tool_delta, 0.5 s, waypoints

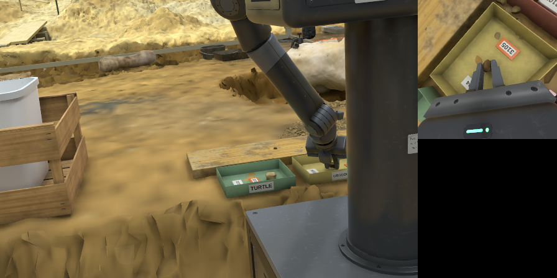R 319 509 1345, 26 78 56, 90 0 -43, 18. Camera 531, -3 28 96, 100 10 0

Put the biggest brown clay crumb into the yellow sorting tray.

R499500501500500500518
